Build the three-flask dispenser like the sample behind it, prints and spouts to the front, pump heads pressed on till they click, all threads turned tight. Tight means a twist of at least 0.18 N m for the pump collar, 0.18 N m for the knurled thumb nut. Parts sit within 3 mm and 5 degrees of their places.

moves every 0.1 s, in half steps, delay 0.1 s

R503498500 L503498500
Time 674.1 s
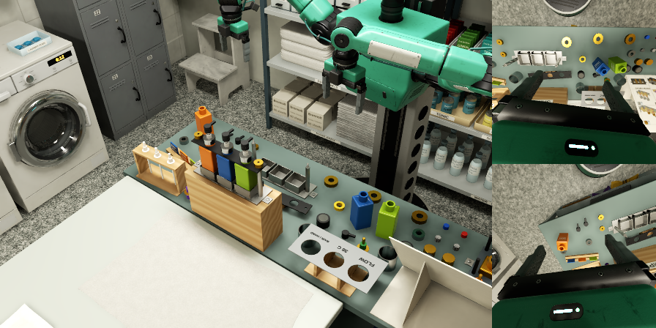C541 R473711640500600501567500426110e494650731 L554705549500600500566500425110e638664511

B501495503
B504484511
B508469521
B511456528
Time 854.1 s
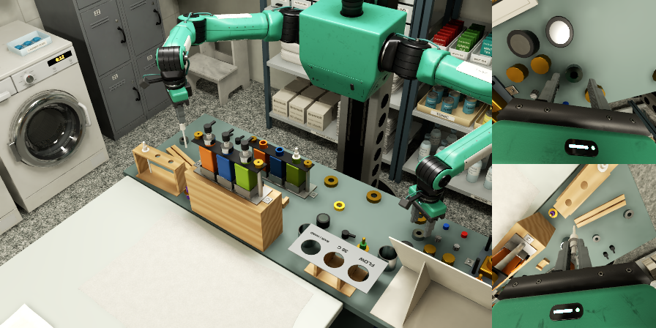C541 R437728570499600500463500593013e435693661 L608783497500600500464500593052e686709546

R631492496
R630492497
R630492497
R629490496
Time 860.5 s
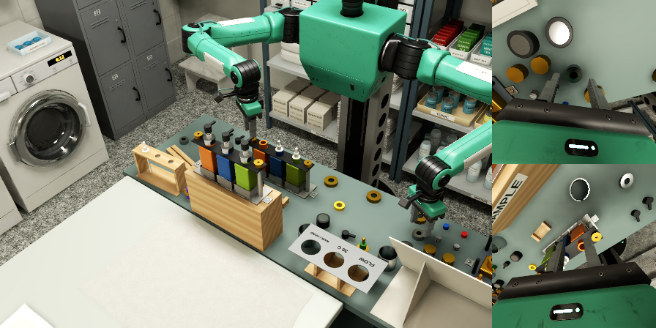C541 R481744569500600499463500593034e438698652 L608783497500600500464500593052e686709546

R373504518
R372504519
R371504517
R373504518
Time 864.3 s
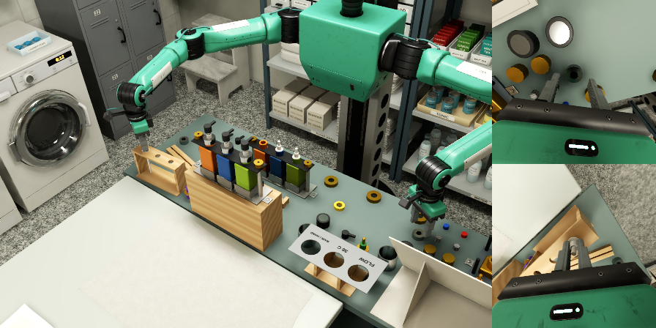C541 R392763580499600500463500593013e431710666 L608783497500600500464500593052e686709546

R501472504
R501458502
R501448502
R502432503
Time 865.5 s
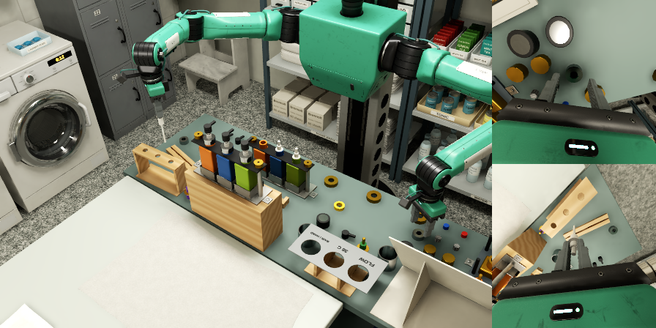C541 R414729579498600499463500593013e431694669 L608783497500600500464500593052e686709546

R628492499
R630492497
R631490499
R631490499502500499500e514484471
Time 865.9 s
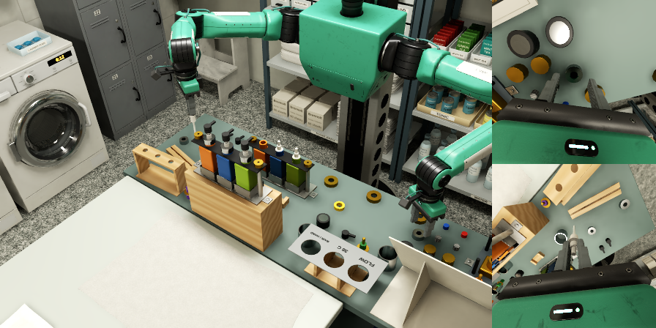C541 R441727578498600499463500593013e431693670 L608783497500600500464500593052e686709546

R631490499e516484464
R630492497e520482459
R626492500500500497500e522486455
R619496500
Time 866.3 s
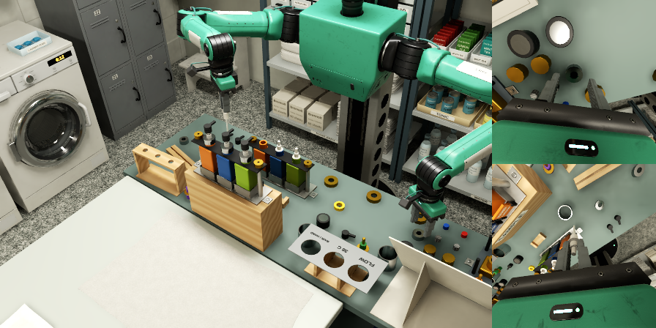C541 R469725578498600500463499593013e435689663 L608783497500600500464500593052e686709546

R609500499
R590510500
R566520500
R538524503
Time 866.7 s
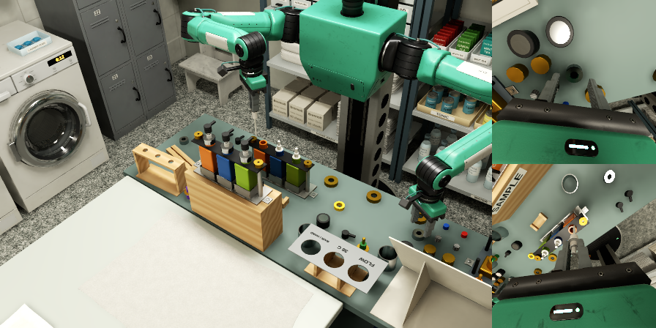C541 R490726577499600500463499593013e440687654 L608783497499600500464500593052e686709546

R517520503
hold
hold
hold
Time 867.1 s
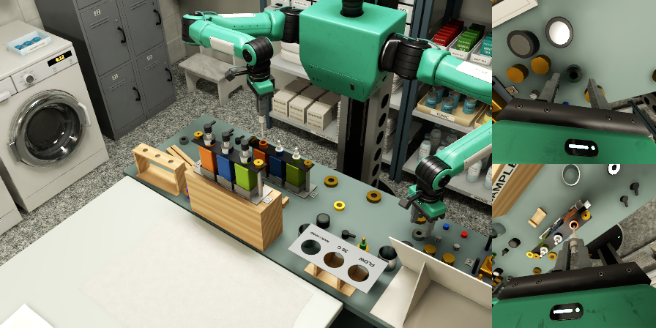C541 R494730577499600500463500593013e441689652 L608783497500600500464500593052e686709546

R501510502
R500522503
R500538503
R500548503
R500552503
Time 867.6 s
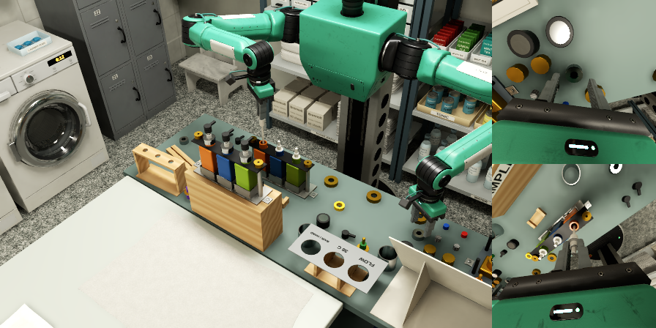C541 R494736577499600500463500593013e440693651 L608783497500600500464500593052e686709546

R500550503
R498540504
R501534504
R500526503
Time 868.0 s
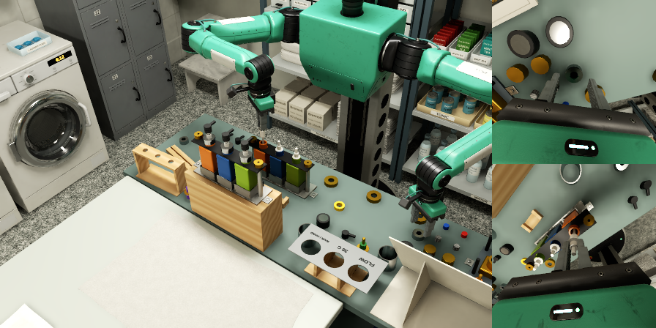C541 R494745577499600500463500593013e439697651 L608783497500600500464500593052e686709546

R500520503
R500514503
R500508503
R500502503
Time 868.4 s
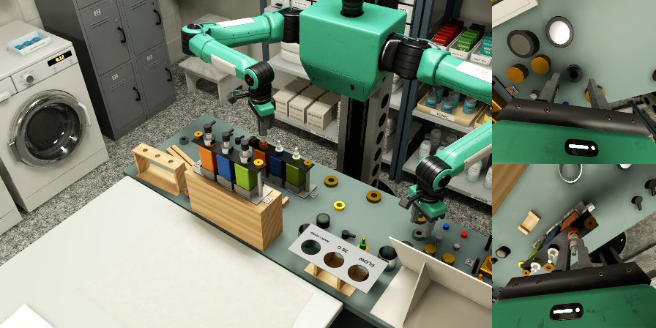C541 R494750577499600500463500593013e438699651 L608783497500600500464500593052e686709546

hold
hold
R500500503
R500504503
R500508503
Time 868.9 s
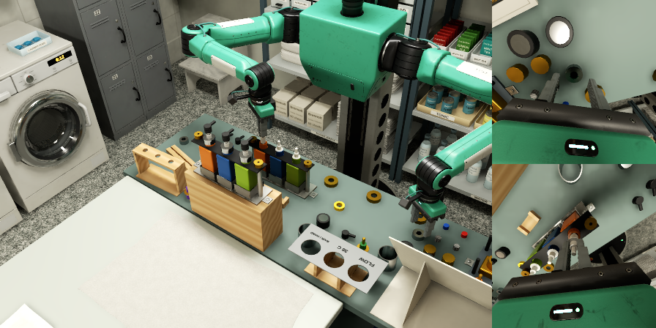C541 R494751577499600500463500593013e438700651 L608783497500600500464500593052e686709546

R501508504
R501508504
R500510503
R500510503
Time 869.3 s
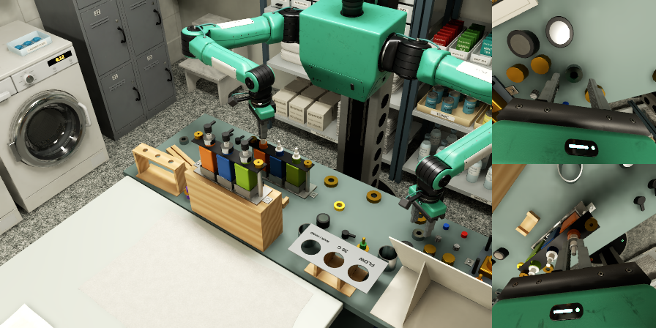C541 R494753577499600500463500593013e438701651 L608783497500600500464500593052e686709546

R500510503
R500510503
R500510503
R500510503
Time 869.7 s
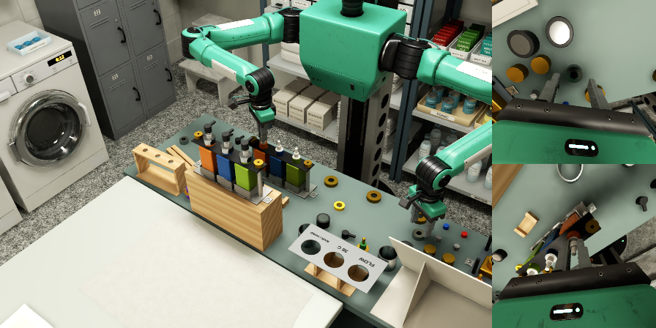C541 R494756577499600500463500593013e438702651 L608783497500600500464500593052e686709546

R500508503
R500508503
R500506503
hold
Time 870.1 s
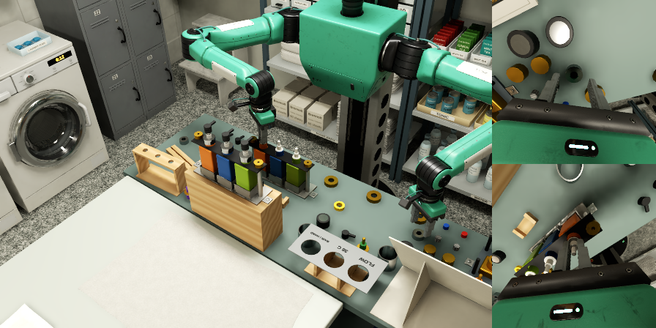C541 R494758577499600500463500593013e438703651 L608783497500600500464500593052e686709546

R501500504
hold
hold
hold
R500500503500500500513
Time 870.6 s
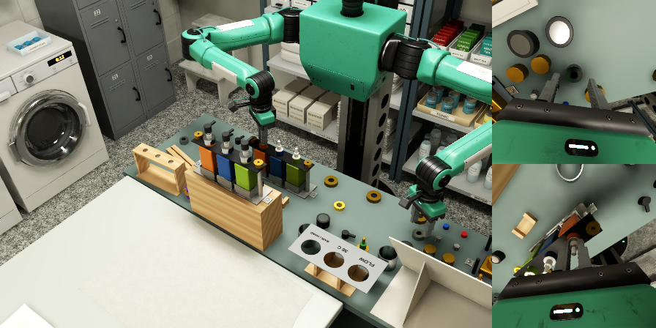C541 R494758577499600500463500593013e438703651 L608783497500600500464500593052e686709546

hold
hold
hold
R500490503
R500478503
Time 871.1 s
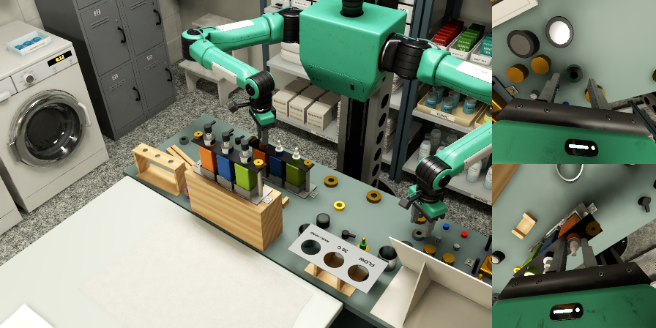C541 R494758577499600500463500593026e438703651 L608783497500600500464500593052e686709546

R493456507500496500500
R482434513500488500500
R463434523500468500526
R440456537500442500500e474488554
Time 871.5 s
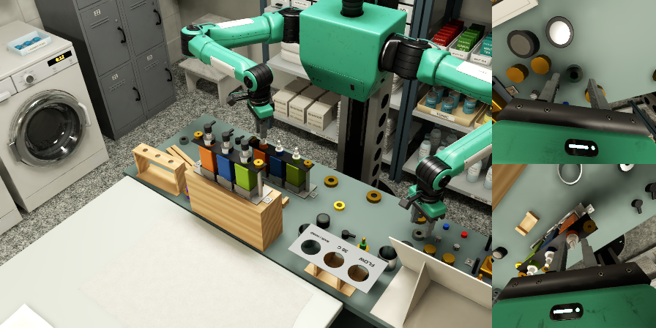C541 R491748578499600500457500590026e437698655 L608783497500600500464500593052e686709546

R428484543500426500500e470506562
R430500539500420500500e472518558
R437518536500418500500e476524553
R442532536500418500500e479528551
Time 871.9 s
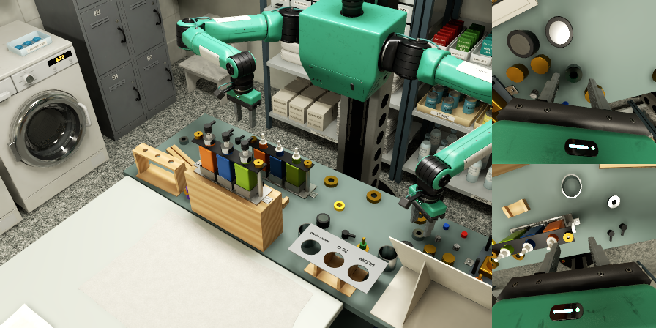C541 R479745585500600500421500561052e432700665 L608783497500600500464500593052e686709546

R442542536498418501500e481534553
R441548534498418501500e484532550
R437556536500418500500
R434564538501418502500
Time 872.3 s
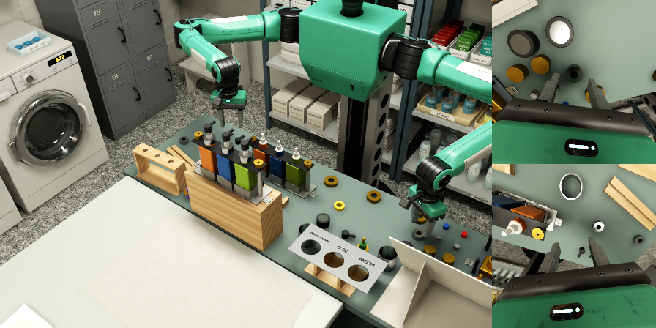C541 R466753592500600499400500506052e427706677 L608783497499600500464500593052e686709546

R434572538500426503500
R437580536498440501500
R453582528500460500500
R477578516
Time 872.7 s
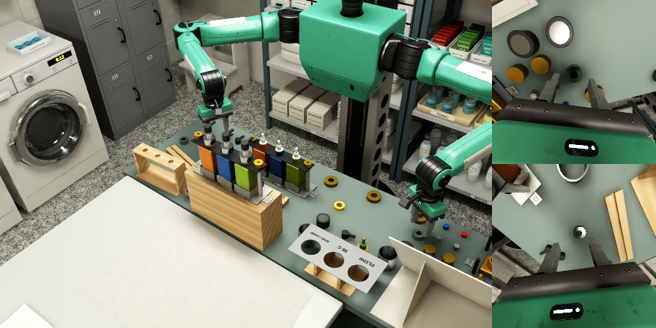C541 R452769599500600500411500454052e425714689 L608783497499600500464500593052e686710546

R496560505
R501540502
R503520500
R501506502
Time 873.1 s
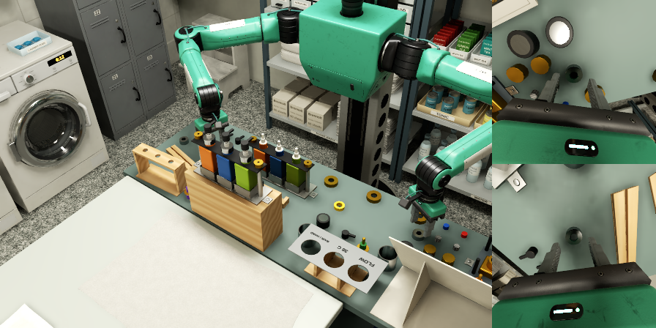C541 R449783601500600500415500447052e425720691 L608783497500600500464500593052e686710546

hold
hold
R501508502
R501520502
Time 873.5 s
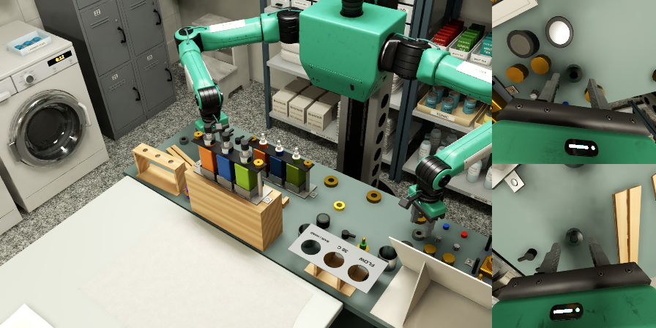C541 R450784601500600500415500447052e425721691 L608783497500600500464500593052e686710546

R501528502e501506494
R498526501
R500518503
R501510502
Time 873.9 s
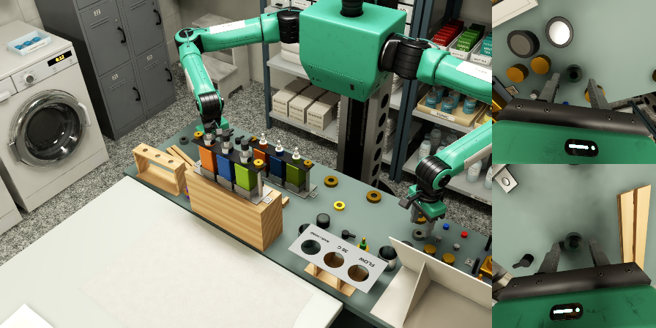C541 R449789601500600500415500447052e425722690 L608783497500600500464500593052e686709546

R501504502
hold
hold
R500498503500500500478
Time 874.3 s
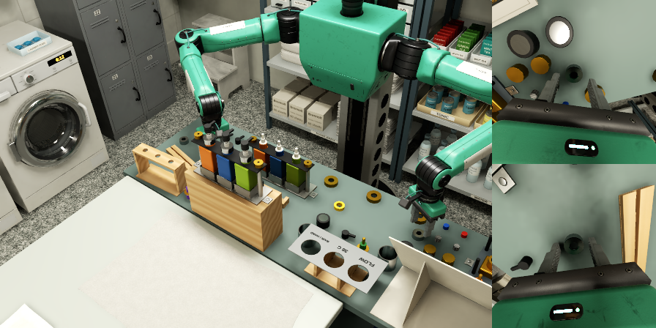C541 R450790601500600500415500447052e425722690 L608783497500600500464500593052e686709546

hold
hold
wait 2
R500500503497500500494
hold
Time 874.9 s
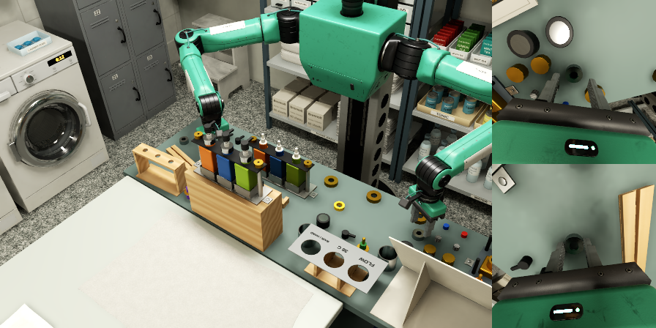C541 R450790601500600500415500447035e425722690 L608783497500600500464500593052e686709546

R501500504500500500500
hold
hold
R501486502
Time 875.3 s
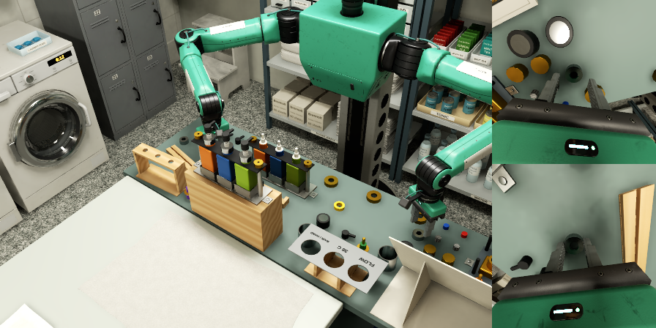C541 R450790601500600500415500447035e425722690 L608783497500600500464500593052e686709546

R501468502
R500438503
R501414502500498500500
R514396493500488500500
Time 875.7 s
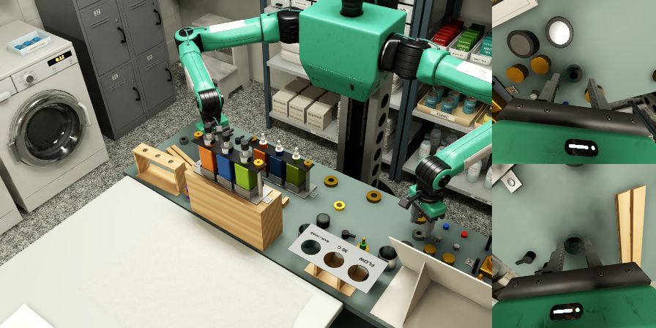C541 R450781601500600500415500447035e425718691 L608783497500600500464500593052e686709546

R532394483500472500500
R553406471500450500500e506458449 Le495500496
R567424463500430500500e512462433
R567440463500422500500
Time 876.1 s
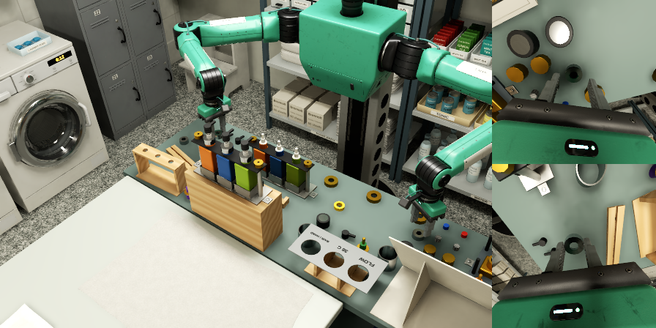C541 R458761596500600500432500426035e426709682 L608783497500600500464500593052e686709546

R561450465500420500500
R554454470500420500500
R551456472498420501500
R551462475500422500500
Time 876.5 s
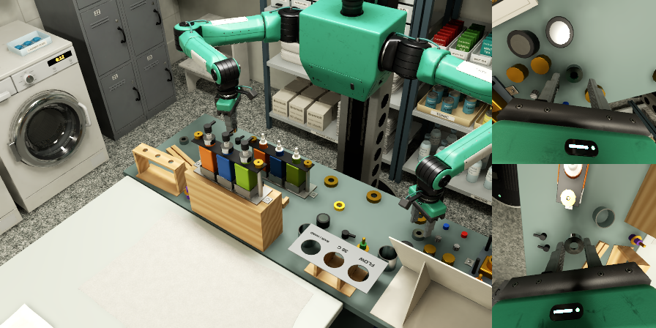C541 R469751589500600500478500402035e429706672 L608783497500600500464500593052e686709546

R549466473500420500500
R549474473500420500500e520486452
R549482473499420498500
R549484473498420501500
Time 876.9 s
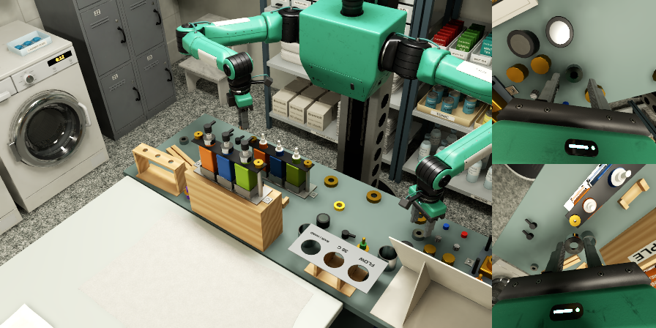C541 R480744583500600500536500407035e433703662 L608783497500600500464500593052e686709546

R551484472498420501500
R553484471498420501500
R557486470500420500500
R559494469500424500500
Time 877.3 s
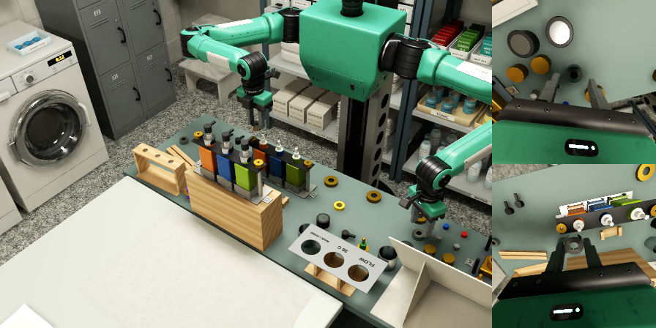C541 R491741576500600500582500443035e438702651 L608783497500600500464500593052e686709546

R558502467500430500500
R554512470497442500500
R546520475497456500500
R531522486500472500500
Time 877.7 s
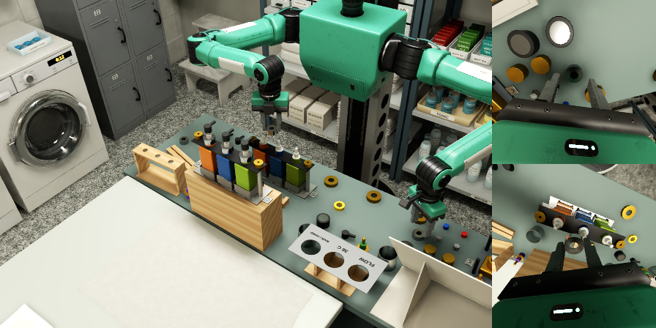C541 R504742568500600500600500494035e447704638 L608783496500600500464500593052e686709546

R515518494500488500500
R504510499
hold
R499498506500500500500
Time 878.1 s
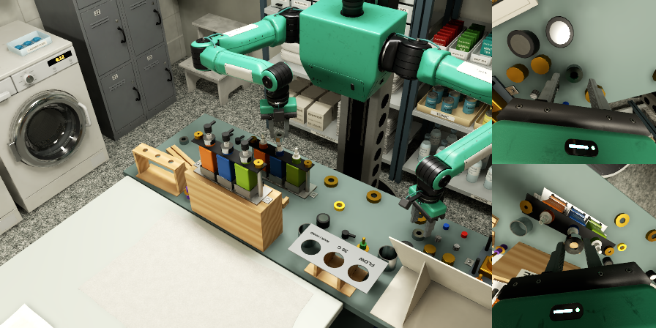C541 R508746566500600500600500503035e448705636 L608783497500600500464500593052e686709546

hold
R500498503
hold
R500504503
R499514506
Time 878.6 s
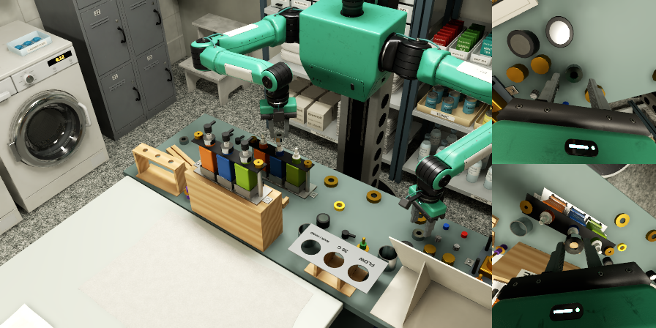C541 R507746566500600501600500503035e448705636 L608783497500600500464500593052e686709546

R497522507
R499528506
R500528503
R500524503
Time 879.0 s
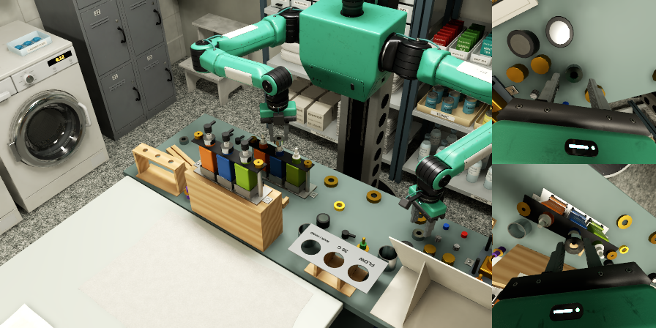C541 R507750566500600501600500503035e448708637 L608783497500600500464500593052e686709546

R500518503
R500512503
hold
hold
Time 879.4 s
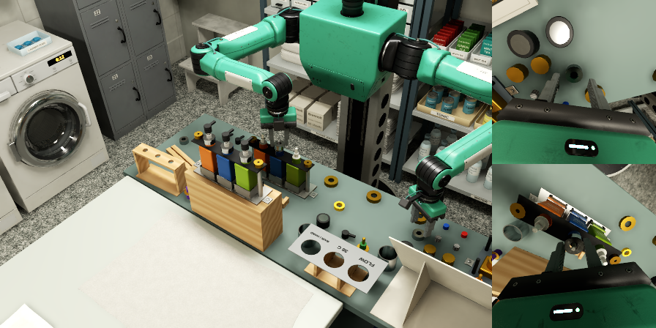C541 R507755566500600501600500503035e447710637 L608783497500600500464500593052e686709546

hold
R501500504
R501504504
R500506503
R500508503
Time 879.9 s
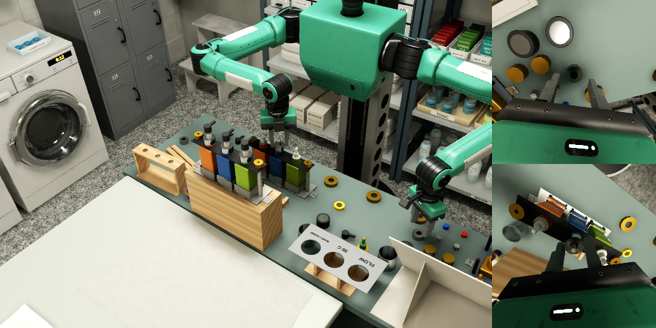C541 R507756566500600501600500503035e447711637 L608783497500600500464500593052e686709546

R500508503
R500508503
R500506503
hold
